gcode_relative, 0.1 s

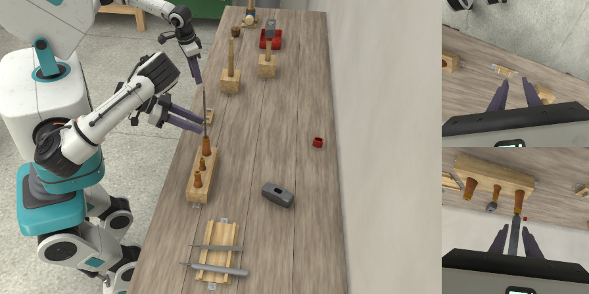R 460 -58 962, 81 -33 -49, 38 93 1, 38. L 544 219 957, 18 0 -98, 1 100 0, 39. Base. Camera 175 -1013 1813, 26 68 -69, 93 -36 0

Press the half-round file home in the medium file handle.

T1 G91 G1 X-10.1 Y-15.3 Z3.0 A0.6 B1.4 C0.1 S38.3
